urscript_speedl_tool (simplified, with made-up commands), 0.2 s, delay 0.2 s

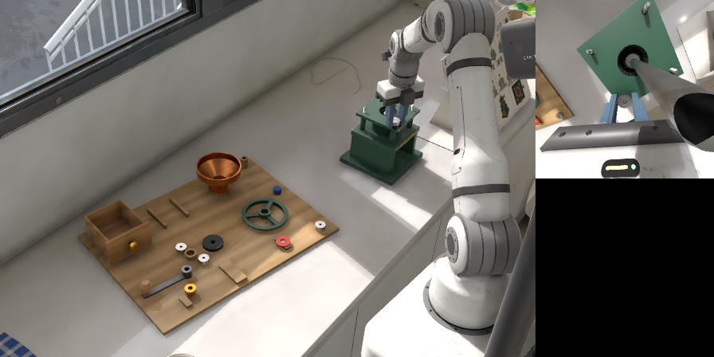R 347 1054 1520, 0 100 2, 92 -1 40, 25. Base. Camera 1233, 1 64 77, 100 -2 0

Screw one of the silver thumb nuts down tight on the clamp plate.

speedl(in_tool([0.000, -0.001, 0.002, 0.00, -0.01, -2.08]), a=5)
rq_move(163)
set_base([0.000, 0.000, 0.00])
